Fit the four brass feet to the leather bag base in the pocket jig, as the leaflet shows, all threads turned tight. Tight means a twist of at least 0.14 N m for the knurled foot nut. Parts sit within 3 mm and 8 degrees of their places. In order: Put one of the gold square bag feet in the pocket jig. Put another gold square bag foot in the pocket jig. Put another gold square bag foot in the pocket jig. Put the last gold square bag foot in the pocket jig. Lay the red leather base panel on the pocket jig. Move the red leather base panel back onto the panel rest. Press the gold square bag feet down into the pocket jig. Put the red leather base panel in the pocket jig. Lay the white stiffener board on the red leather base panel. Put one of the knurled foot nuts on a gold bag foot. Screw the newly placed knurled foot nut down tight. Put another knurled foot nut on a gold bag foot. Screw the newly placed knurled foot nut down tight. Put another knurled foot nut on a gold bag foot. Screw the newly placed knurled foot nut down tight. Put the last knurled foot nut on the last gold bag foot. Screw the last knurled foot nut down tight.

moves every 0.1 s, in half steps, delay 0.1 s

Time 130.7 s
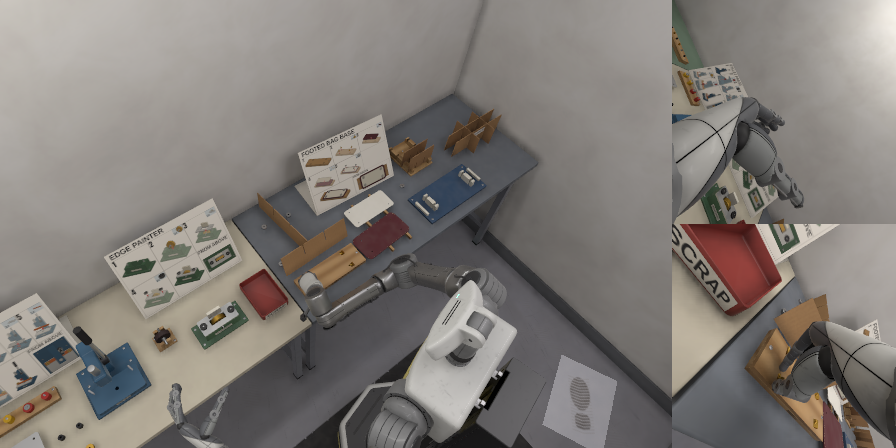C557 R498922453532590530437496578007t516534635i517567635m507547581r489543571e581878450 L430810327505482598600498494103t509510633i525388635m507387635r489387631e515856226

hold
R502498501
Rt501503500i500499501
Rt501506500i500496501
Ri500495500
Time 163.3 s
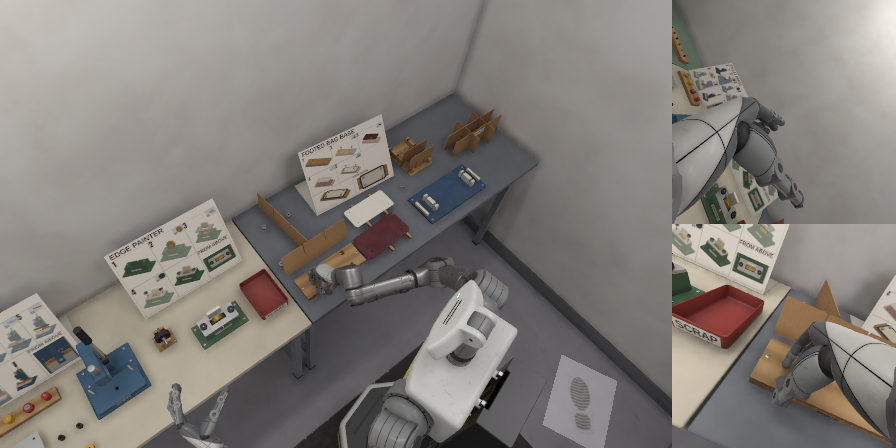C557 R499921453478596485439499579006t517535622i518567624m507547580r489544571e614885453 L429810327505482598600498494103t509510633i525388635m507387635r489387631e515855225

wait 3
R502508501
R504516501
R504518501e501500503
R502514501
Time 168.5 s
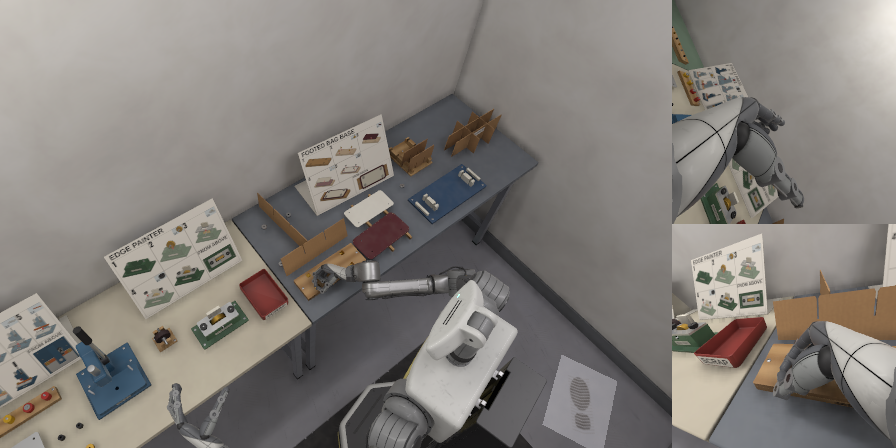C557 R500924454441568456439499579000t519544622i519558623m507548573r489545564e633890445 L429810327505482598600498494103t509510633i525388635m507387635r489387631e515856225

Rt500503498i500499500r500500501
hold
hold
Rt500502500i500499500
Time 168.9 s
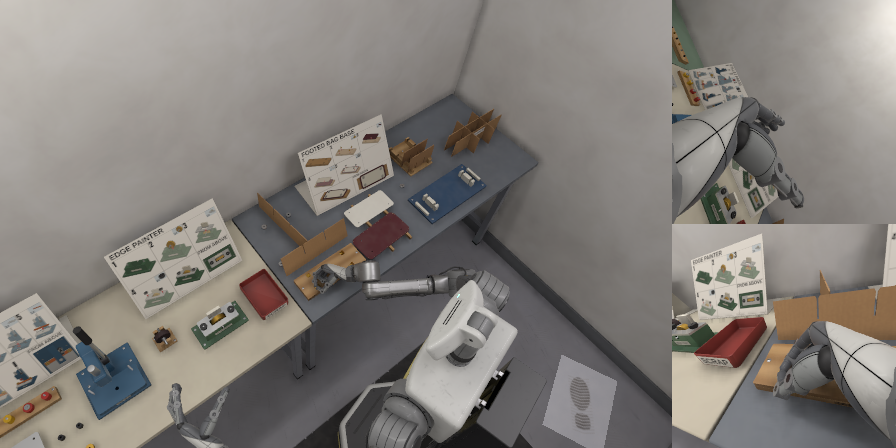C557 R500924454441568456439499579000t519544622i519558623m507548573r489545565e633890445 L429810327505482598600498494103t509510633i525388635m507387635r489387631e515856226

Rt500500501i500500499r500500499
Rt500499500i500501500
hold
Rt500497499i500502500m500500501r500500501
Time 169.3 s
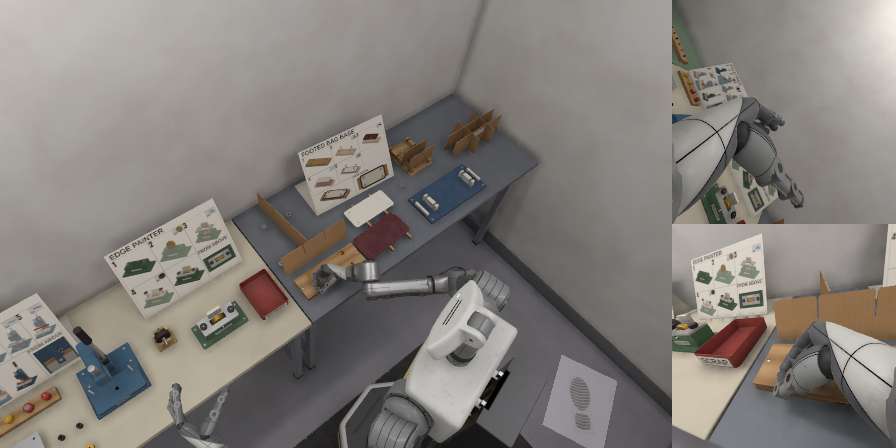C557 R500924454441568456439499579000t519544623i519559623m507548573r489545565e633890445 L429810327505482598600498494103t509510633i525388635m507387635r489387631e515856226

Rt499496500i499504500m500500502r500499502
Rt499494500i499506500m500500502r500499504
Rm500500502r500499504
Rm500500502r500500504
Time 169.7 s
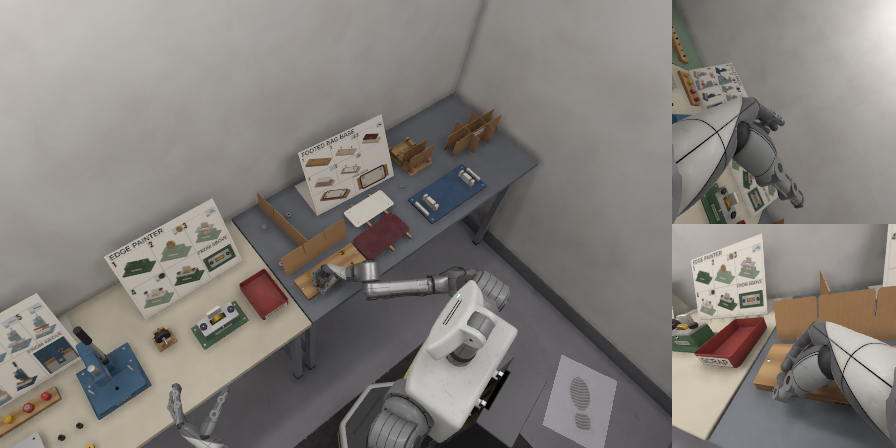C557 R500924454441568456439499579000t518539622i519563623m507548575r489544567e633890445 L429810327505482598600498494103t509510633i525388635m507387635r489387631e515856226

Rm500500502r500500503
Rt500499500m499500502
Rm499500502
Rm500500502
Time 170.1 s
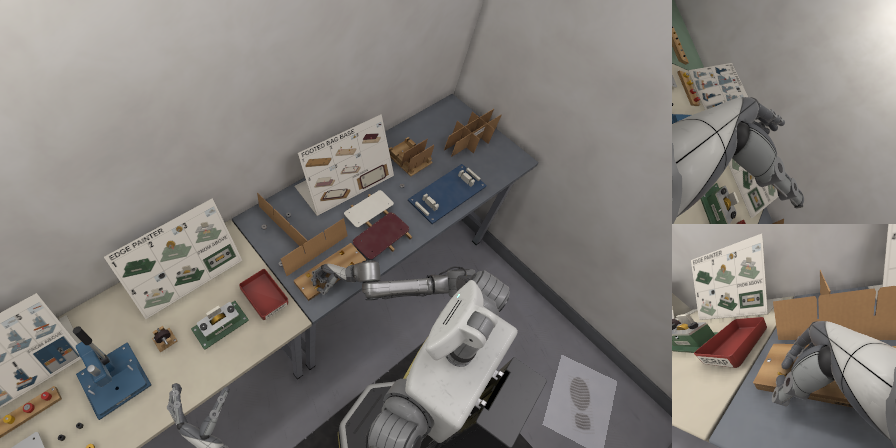C557 R500924454441568456439499579004t517537622i518566623m507548577r489544571e633890445 L429810327505482598600498494103t509510633i525388635m507387635r489387631e515856225

Rm500500502
Rm500500502
R502494501
R502484501e500492513
R501480498506500496500
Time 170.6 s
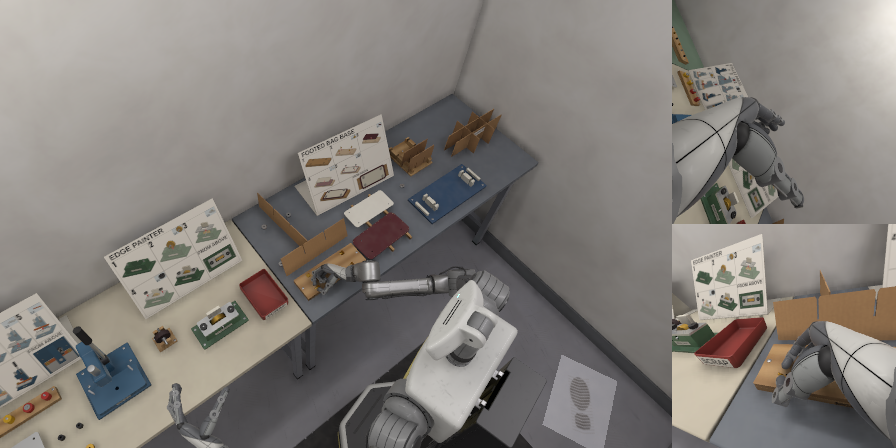C557 R500923454441568456439499579004t517536622i518566623m507547580r489544571e633890445 L429810327505482598600498494103t509510633i525388635m507387635r489387631e515856226

R499482496514500486500
R496484494521502478500
R493490495527502471500
R493494491532500464500
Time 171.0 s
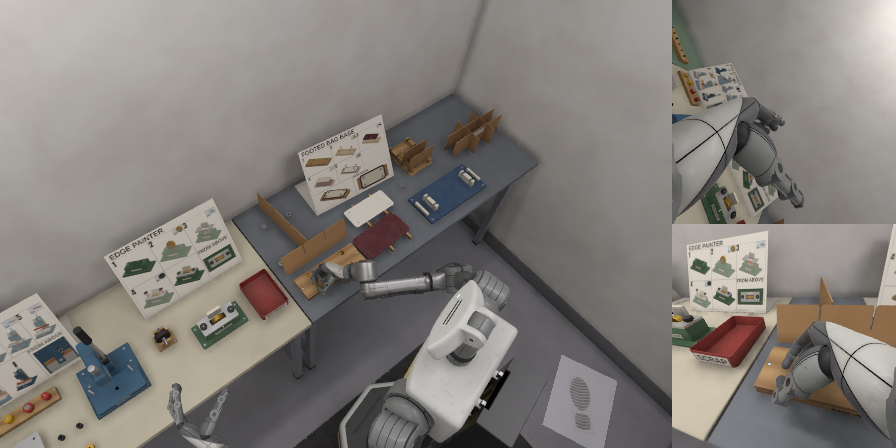C557 R500921454450579465440498580004t517536622i518566623m507547580r489544571e630888448 L430810327505482598600498494103t509510633i525388635m507387635r489387631e515856226

R493496491536500458500e421482525
R491498490539500456500e411482519
R489500490541500457500e405484511
R491502490537500460500e410486502
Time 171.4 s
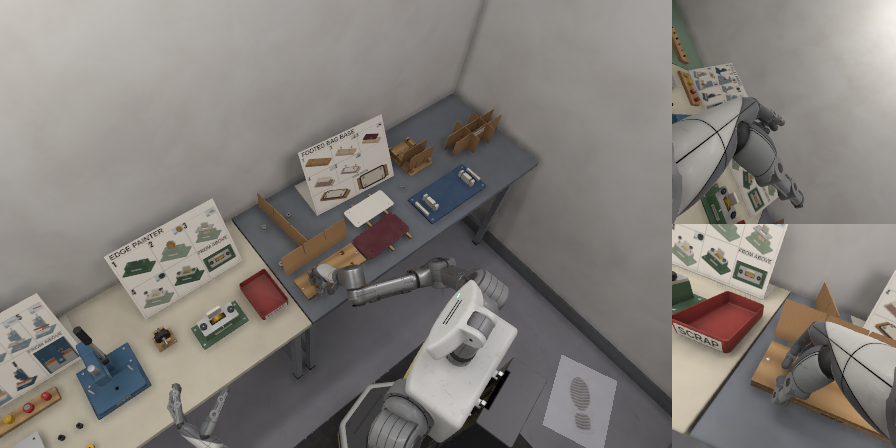C557 R499921453473595484439496579004t517536622i518566623m507547580r489544571e616886453 L429810327505482598600498495103t509510633i525388635m507387635r489387631e515856226

R492500493531500466500e423486496
R496500494524500474500e439488493
R498500495515500480500
R499500497510500489500
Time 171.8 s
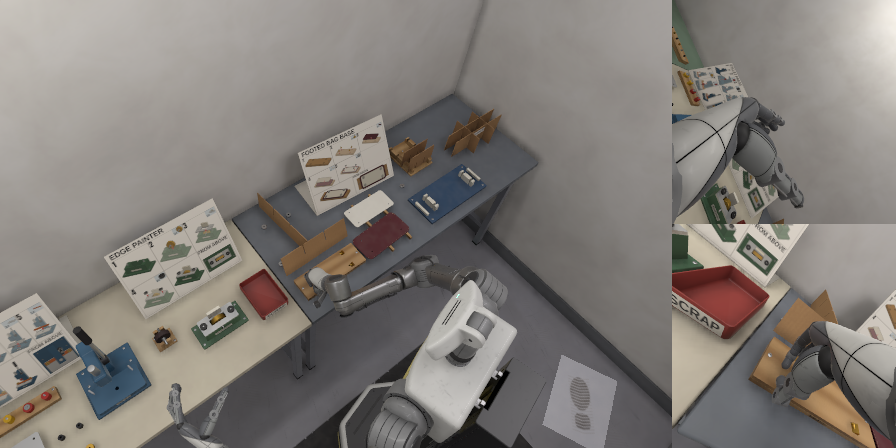C557 R498922452499600507438494578004t517536622i518566623m507547580r489544571e600883453 L429810327505482598600498494103t509510633i525388635m507387635r489387631e515856226

hold
R502498501501500498500
hold
hold
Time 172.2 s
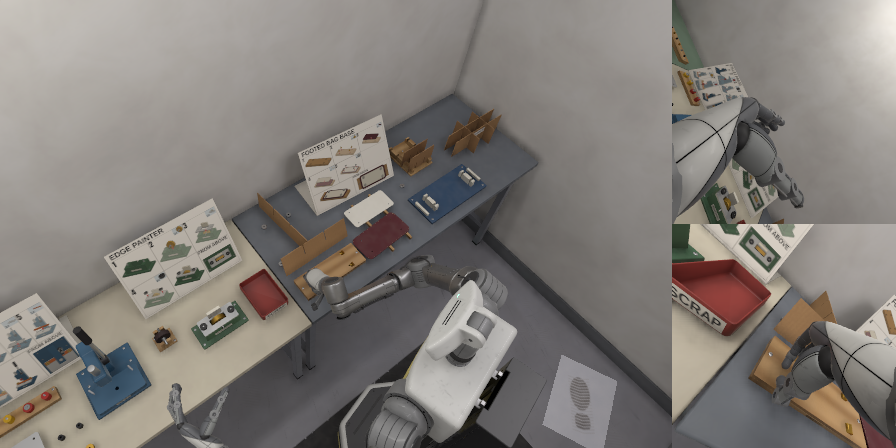C557 R497922452503599510438494578004t517536622i518566623m507547580r489544571e597883453 L429810327505482598600498494103t509510633i525388635m507387635r489387631e515856226

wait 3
R502506501t500503500i500497500
R504514501t500504500i500496500
R504516499t501504500
R502512501t501504500i501495500
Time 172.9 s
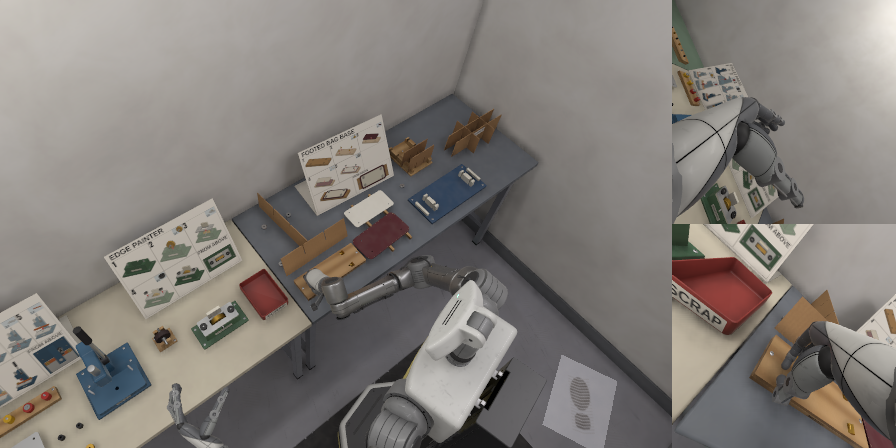C557 R497924452503599510438494578001t518538622i519564624m507547580r489544571e597883452 L429810327505482598600498494103t509510633i525388635m507387635r489387631e515856226

R502506501t501504500
Rt501504500i501495500
Rt500504500i500495500
Rt500499500i499500500
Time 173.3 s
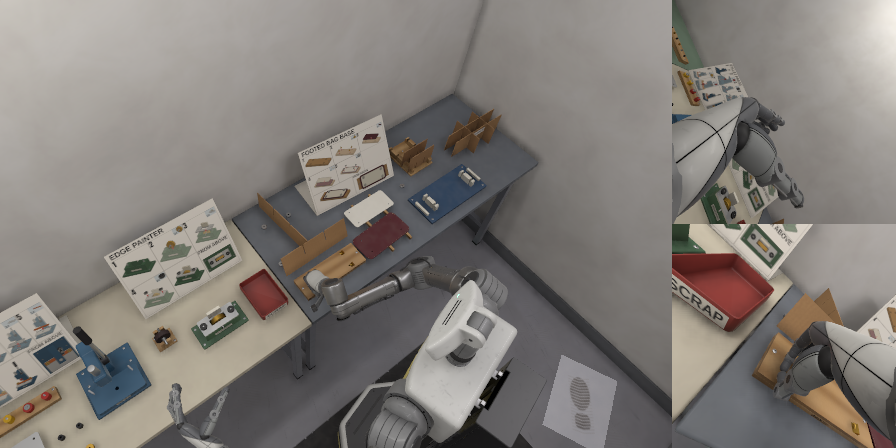C557 R497925452503599510438494578000t518543622i520559624m507547580r489544571e597883452 L429810327505482598600498494103t509510633i525388635m507387635r489387631e515856226

Rt500503499i500497498m500500499r500500499
Rm500500496r500500497
R502500501t501506498i501495498
Rt500503499i500498499m500500497r500500497
